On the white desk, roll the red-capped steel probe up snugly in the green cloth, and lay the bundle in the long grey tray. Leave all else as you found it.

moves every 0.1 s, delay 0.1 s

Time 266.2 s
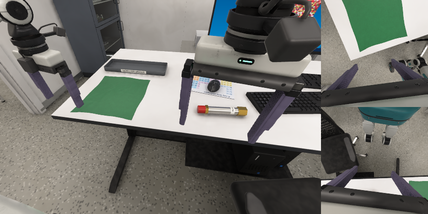C542 R528560297501600500406501535128e593503260 L415580345500600500594500465128e377513281

hold
B501500503
B504500512
B508500525
L499501500 B511500538
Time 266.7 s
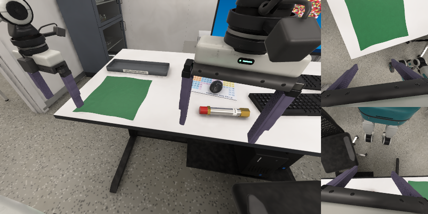C542 R528560297501600500406500535128e593504259 L415580346500600500594500465128e378513282

R499500501 B515501548
L499500499 B518501557
L499500500 B520501565
B521501571
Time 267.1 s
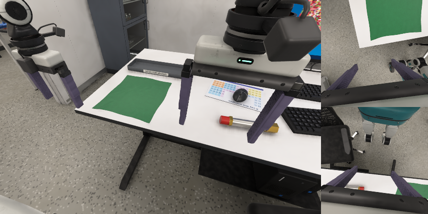C542 R528560297501600500406501535128e593503256 L415580345500600500594500465128e378514282

B522502575
R499500500 B523502576
B523502575
B522501572
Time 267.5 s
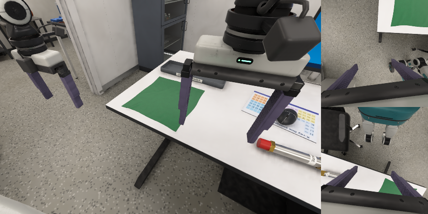C542 R528560297501600500406501535128e593503256 L415580345500600500594500465128e378514282

B521501568
B519501561
B516501552
B512501542
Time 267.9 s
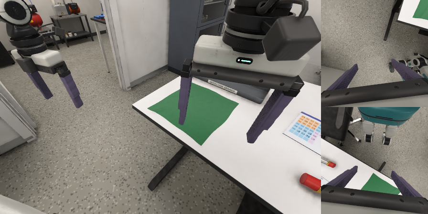C542 R528560297501600500406501535128e593503257 L415580345500600500594500465128e378514282

R501500499 B509500531
L501500500 B506500519
B503500506
R501500500 L501499501 B509500490
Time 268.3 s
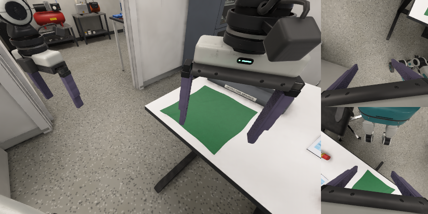C542 R528560297501600500406501535128e592503259 L415580345500600500594500465128e377514280

B522500472
L502501502 B536499456
R502502502 L502502503 B546498445
L502500501 B553497438
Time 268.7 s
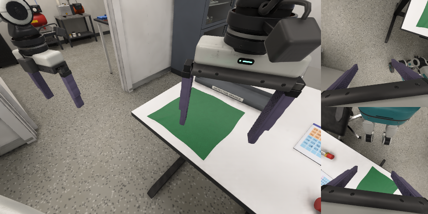C542 R529560297501600500406501535128e591503259 L416580346500600500594500465128e375513276

R501500500 B554497436
B551497439
B543497448
B532498461
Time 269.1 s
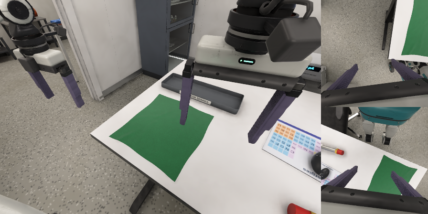C542 R529560297500600500406500535128e591504259 L416580346500600500594500465128e375512276

B517499478
L498500498
R497499498 L497500497
R498499499
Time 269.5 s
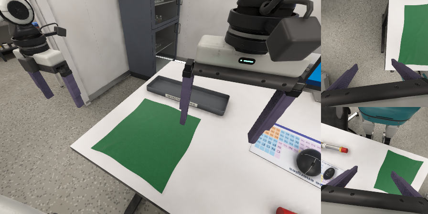C542 R529560297500600500406500535128e593504260 L415580345500600500594500465128e378512281

L500500501
hold
hold
hold
hold
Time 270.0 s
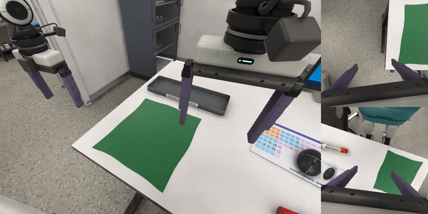C542 R528560297501600500406501535128e593504260 L415580345500600500594500465128e377513281

hold
L499500500
L497500500
L494499500500501499500
L492499499500502498500e496504495
L490500499500502497500e495504493
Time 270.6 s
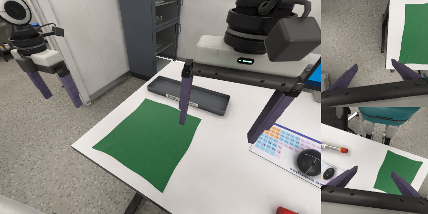C542 R528560297501600500406501535128e593504260 L414580345500600500594500465128e377514280

L489500499500502497500e494506493
L488500499500503497500e494508494
L488501498500504497500e494508493
L488503497500504496500e493511492
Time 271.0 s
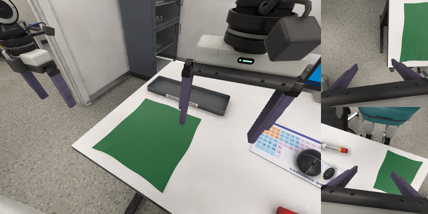C542 R528560297501600500406500535128e593504260 L409580345506600500592494461128e373518276

L488504497500505495500e493514493
L489505497500507494500e494515495
L492506498500508494500e495515496
L495508498500509493500e495519496
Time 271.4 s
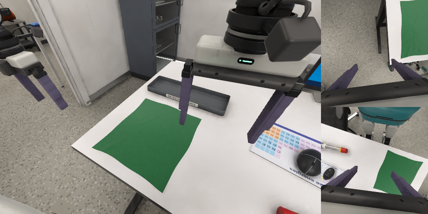C542 R528560297501600500406500535128e593504260 L404581344513599499588488454128e371523274

L498509498500510493500e497520500
L502510499501512493500e498520502
L505510500501514492500e499520503
L509509502502515492500e502519508
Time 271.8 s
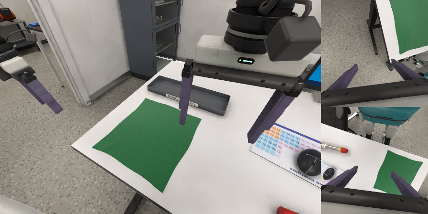C542 R528560297501600500406501535128e593504260 L403585343524597497578479441128e369531273

L513509503502516492500e503521510
L516507505503517492500e505521513
L518505506504519493500e507517515
L521503508504520494500e509512518
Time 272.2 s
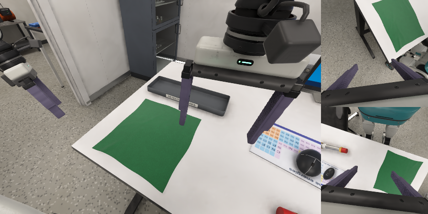C542 R528561297501600500406501535128e593504260 L409589345535593493557472423128e371541277

L523500509504520494500e511509519
L524496509505520495500e512505520
L523494509506521496500e512502518
L522492510506521496500e513498519
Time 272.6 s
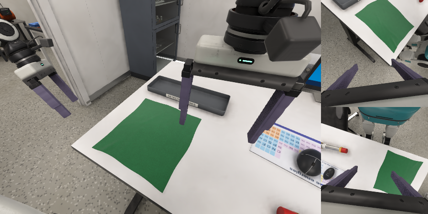C542 R528560297501600500406501535128e593503260 L418589348540591487528474408128e376545285

L522489510506520497500e514496519
L521487510507519498500e514494519
L518486509507519499500e514491518
L516484508507518500500e513489516
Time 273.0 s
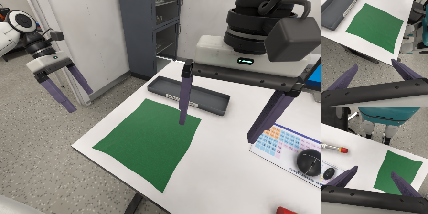C542 R528560297501600500406501535128e593504260 L428585352539590483497482402128e382543294

L514483508506517501500e512486514
L512482507506515501500e512487513
Re499499500 L510482507506514501500e511487510
L508483506505513502500e510485507
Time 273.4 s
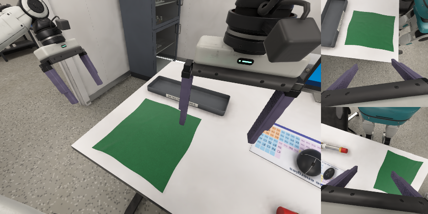C542 R528560297501600500406501535128e592504260 L434577356534592482471492405128e388538301

L506484505505511502500e509487507
L505485505505509502500e507487505
L503488504504508502500e506488504
L503489503503506502500e506491504
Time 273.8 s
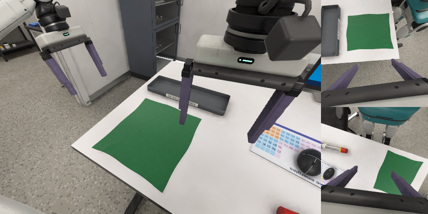C542 R528560297501600500406501535128e592503260 L437570358528594483455498411128e392532304

L502492502502504501500e504494502
L501494501501503501500e503495501
L500496501501502500500
hold
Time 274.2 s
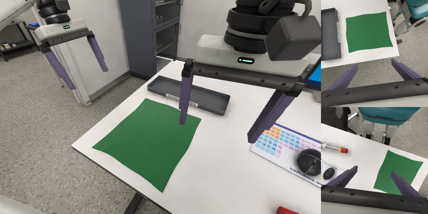C542 R528560297501600500406501535128e593503260 L438566359525596484448500415128e394528305

L500500500500500500500
hold
hold
R511504493499508501494
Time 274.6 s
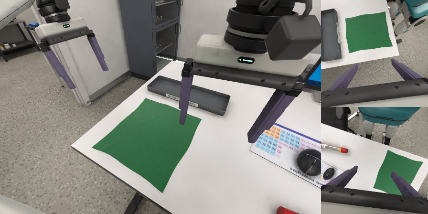C542 R528560297501600500406501535128e592503260 L438566359525596485448500415128e394528305

R522508487499515503488
R526510484499517503500
R526510484499518503482
R525510485498518503500
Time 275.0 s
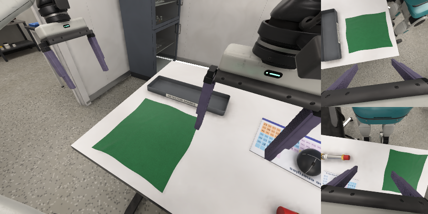C542 R537563292497600499416498554120e601505254 L438566359525596485448500415128e394528305

R526510485498518503494
R526510484498518503500
R525509484499517503494e523506471
R525509485499517502500
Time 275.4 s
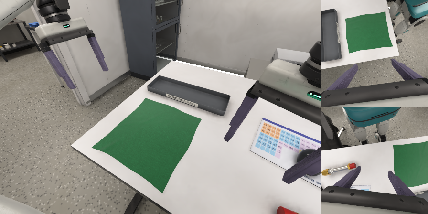C542 R549568285491600499434495575099e613510243 L438566359525596485448500415128e394528305

R526509485498518502493
R526510485498518503500
R525510485498517503494
R525510485498517503500 L500500500
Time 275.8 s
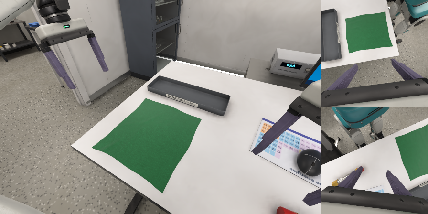C542 R560572278487599500457494590086e623514229 L438566359525596484448500415128e394528305

R526509485498518502495
R526510485499518502500
R525511485499517503494
R525511485498517503500
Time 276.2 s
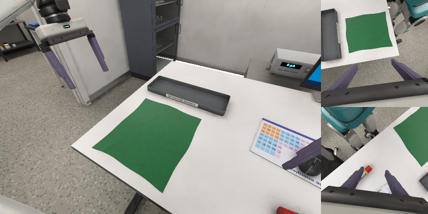C542 R571577272482598503483494598075e629521214 L438566359525596485448500415128e394528305

R525511486498518502494
R525513486498518502500
R525514486499518503494
R524515487499517503500
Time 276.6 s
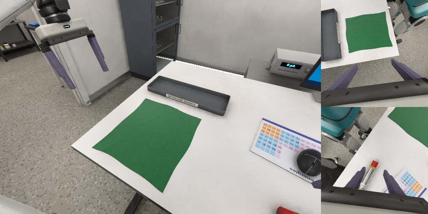C542 R582582265479598506510497599063e631529198 L438566359525596485448500415128e394528305

R523516487498517502494
R522518488498518502500
R520517489499516502500
R512511493499510501500
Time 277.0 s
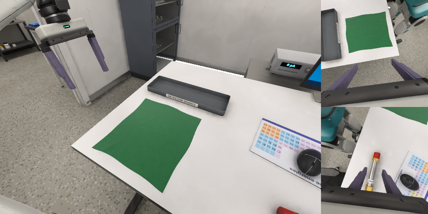C542 R593590259476597510539500592057e629537181 L438566359525596485448500415128e394528305

hold
R500500500500500500500
R500500500
hold
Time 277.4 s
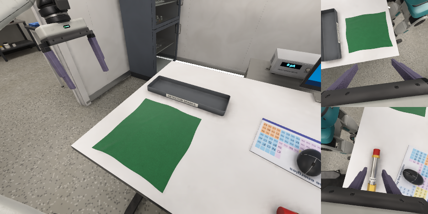C542 R594591258476597511542500591057e628537179 L438566359525596485448500415128e394528305

R500503500 L502501502500500500477
R500521500 L511509508
R500539500 L521517515500500500460
R500539499500499500500 L526521519500500500460
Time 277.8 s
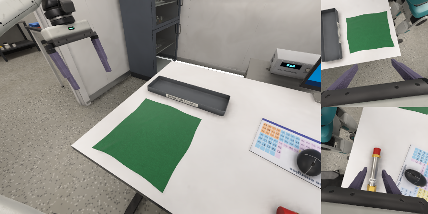C542 R594597259476597510541500591057e628538179 L441568362525596485448500415127e396528306

R500528499 L524520518500500500464
R500513500 L514512511
R500504500 L505504504
hold
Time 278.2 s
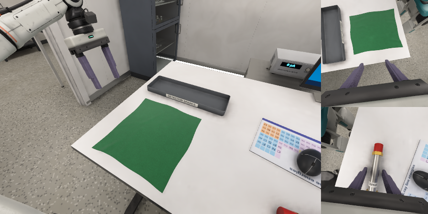C542 R594608258476597510540500591057e628539178 L449575368525596484447499415082e404530312

R500500500500500500460
R501499500500500500460
R500499500500500500460
hold
hold
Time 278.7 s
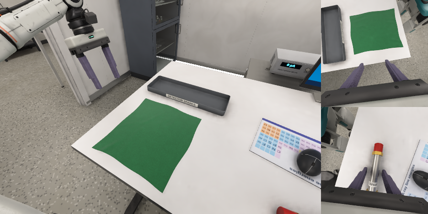C542 R594607258476597510540500591057e628539178 L449575368525596484448500415082e404530312

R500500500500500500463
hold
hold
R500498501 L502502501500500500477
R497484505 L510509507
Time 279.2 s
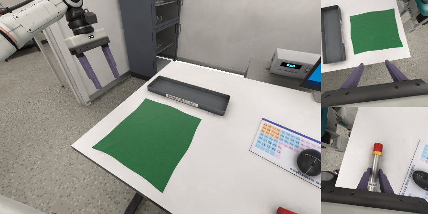C542 R594607258476597510540500591030e628539178 L450575368525596485448500415082e404530312

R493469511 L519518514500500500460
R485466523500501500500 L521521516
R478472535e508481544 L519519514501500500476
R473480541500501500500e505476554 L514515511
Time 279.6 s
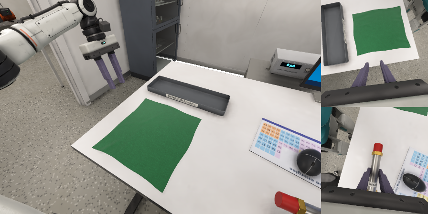C542 R589596266477597510541500591030e630536185 L457582373525596484447500415033e411532315

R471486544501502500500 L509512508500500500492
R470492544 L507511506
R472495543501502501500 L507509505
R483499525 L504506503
